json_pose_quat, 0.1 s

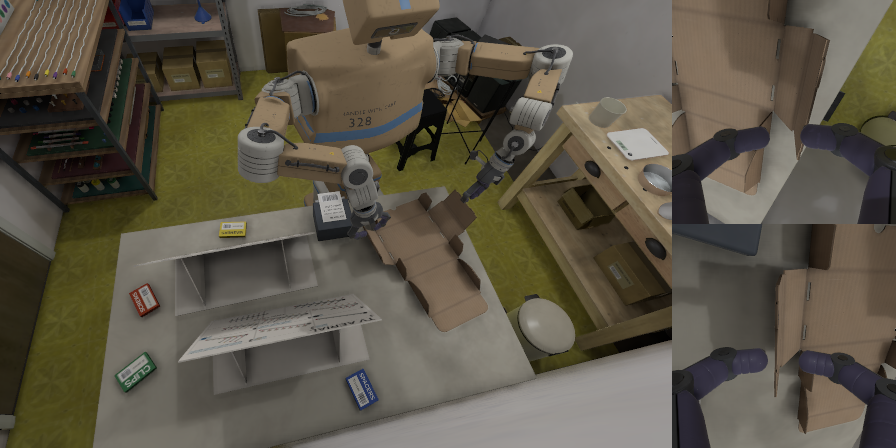R 387 -161 135, 3 26 -97, 3 96 26, 22, tips 0 -20 130, 0 19 130. L 416 178 140, 4 -31 -95, -16 94 -31, 22, tips 0 20 130, 0 -18 130. Base. Camera 757 -509 973, -44 27 -85, 44 90 6
{"right": {"position": [0.387, -0.161, 0.135], "rotation": [0.014, 0.018, 0.991, 0.131], "gripper": 0.022, "thumb": [0.000, -0.020, 0.130], "index": [0.000, 0.019, 0.130]}, "left": {"position": [0.416, 0.178, 0.140], "rotation": [0.007, -0.084, 0.984, -0.158], "gripper": 0.022, "thumb": [0.000, 0.020, 0.130], "index": [0.000, -0.018, 0.130]}, "base": [0.000, 0.000, 0.000]}

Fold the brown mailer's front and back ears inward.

{"right": {"position": [0.365, -0.154, 0.138], "rotation": [0.027, 0.016, 0.993, 0.117], "gripper": 0.020, "thumb": [0.000, -0.020, 0.131], "index": [0.000, 0.018, 0.130]}, "left": {"position": [0.415, 0.158, 0.147], "rotation": [0.011, -0.197, 0.963, -0.182], "gripper": 0.020, "thumb": [0.000, 0.020, 0.131], "index": [0.000, -0.018, 0.131]}}
